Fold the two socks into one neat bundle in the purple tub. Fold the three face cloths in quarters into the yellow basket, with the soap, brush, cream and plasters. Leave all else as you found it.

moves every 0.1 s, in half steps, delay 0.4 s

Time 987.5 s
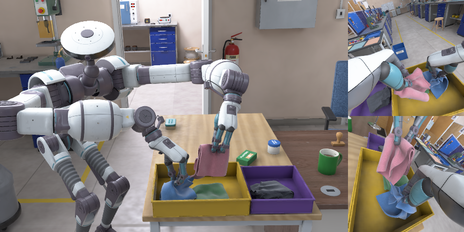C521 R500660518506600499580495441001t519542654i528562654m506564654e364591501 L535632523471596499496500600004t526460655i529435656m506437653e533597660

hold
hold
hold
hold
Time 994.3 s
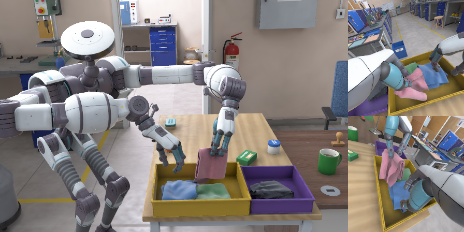C521 R493652534511599508575497434038t521529653i530587654m506588654e360589501 L535642535471596499495500600004t526460655i529435656m506437654e537603673

R493492501e493488501
R499496502
hold
hold
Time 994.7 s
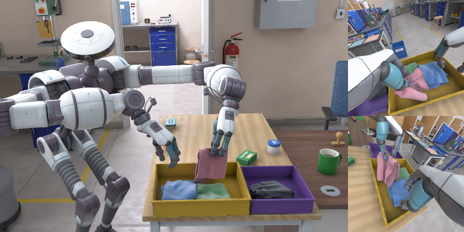C521 R490648534512599512569500427038t521529653i530587654m506588654e357588501 L535642535471596499495500600004t526460655i529435656m506437654e537603673

hold
hold
hold
hold
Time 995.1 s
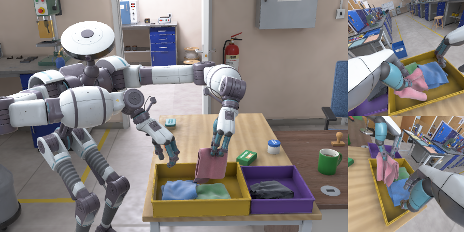C521 R490648535512599511569500427038t521529653i530587654m506588654e358587501 L535642535471596499495500600004t526460655i529435656m506437654e537603673

hold
hold
hold
hold
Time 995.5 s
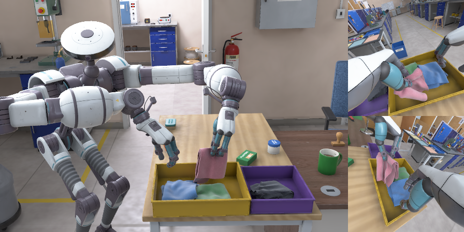C521 R490648535512599511569500427038t521529653i530587654m506588654e358587501 L535642535471596499495500600004t526460655i529435656m506437654e537603673

hold
hold
L500498500501500498500
L500498500505502496500
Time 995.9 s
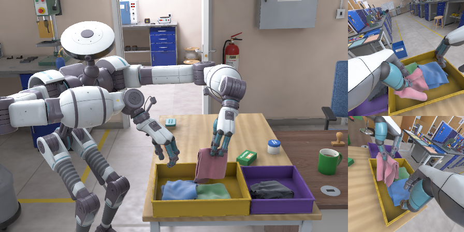C521 R490648535512599511569500427038t521529653i530587654m506588654e358587501 L535642535471596499495500600004t526460655i529435656m506437654e537603673

L497496501506502492500
L497496501509502491500
L496496500510504489500
L496498498513504488500
L496498498514504487500
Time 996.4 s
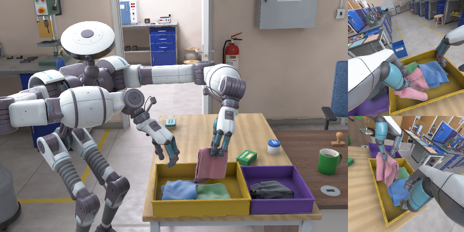C521 R490648535512599511569500427038t521529653i530587654m506588654e358587501 L535642535473596501496498600004t526460655i529435656m506437654e537601672

L495498497512504486500e490472475
L494504495510506485500
L494510490509508487500
L495522484507508486500
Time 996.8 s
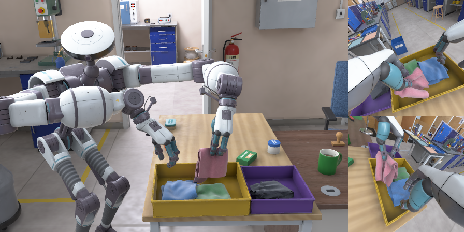C521 R490648535512599511569500427038t521529653i530587654m506588654e358587501 L535641535481598509498490599004t526460655i529435655m506437654e536597668

L494524477506506488500
L497522476503504490500e490496470
L495518475e491500473
L499514475e492502476
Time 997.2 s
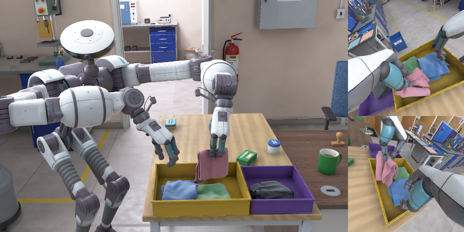C521 R490648535512599511569500427038t521529653i530587654m506588654e358586501 L534644533493598516502484599004t526460655i529435655m506437654e534594663

L498514472
L498510472501500498500
L498506474
L497502479
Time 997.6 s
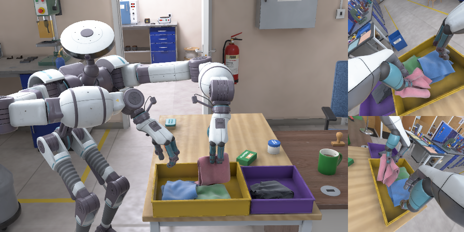C521 R490648535512599511569500427038t521529653i530587654m506588654e358587501 L534648528496598517502483599004t526460655i529435655m506437654e532594657

L499500484
L500500491499502497500
hold
hold
